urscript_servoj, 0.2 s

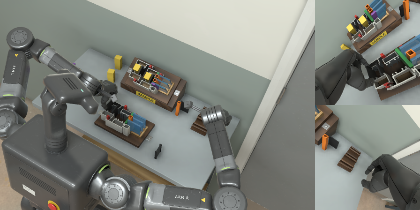R joints 137 72 -118 112 78 -65 44, 510 -348 128, 0 0 -100, 100 -2 0, 8, tips 15 31 124, 16 63 125, 7 44 74, -10 40 66, -21 39 60. L joints 117 34 -98 131 67 -87 99, 420 73 88, -2 0 -100, -100 0 2, 22, tips 14 -21 124, 15 -71 125, 7 -45 63, -10 -43 56, -22 -42 51. Torso joints 187. Base. Camera -345 -509 1277, 57 27 -78, 50 -86 7
servoj([2.3873, 1.2553, -2.0646, 1.9610, 1.3654, -1.1355, 0.7689]) # right
rq_move(235) # right
set_thumb([0.015, 0.031, 0.124]) # right
set_index([0.016, 0.063, 0.125]) # right
set_middle([0.007, 0.044, 0.074]) # right
set_ring([-0.010, 0.040, 0.066]) # right
set_little([-0.021, 0.039, 0.060]) # right
servoj([2.0358, 0.5934, -1.7039, 2.2878, 1.1619, -1.5173, 1.7239]) # left
rq_move(197) # left
set_thumb([0.014, -0.021, 0.124]) # left
set_index([0.015, -0.071, 0.125]) # left
set_middle([0.007, -0.045, 0.063]) # left
set_ring([-0.010, -0.043, 0.056]) # left
set_little([-0.022, -0.042, 0.051]) # left
set_torso([0.187])
set_base([0.000, 0.000, 0.0000])

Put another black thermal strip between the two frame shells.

rq_move(236) # right
set_thumb([0.016, 0.031, 0.124]) # right
set_index([0.016, 0.062, 0.125]) # right
servoj([1.9998, 0.5891, -1.7314, 2.2947, 1.1101, -1.5089, 1.7447]) # left
rq_move(238) # left
set_thumb([0.016, -0.047, 0.117]) # left
set_index([0.019, -0.046, 0.117]) # left
set_ring([-0.010, -0.042, 0.057]) # left
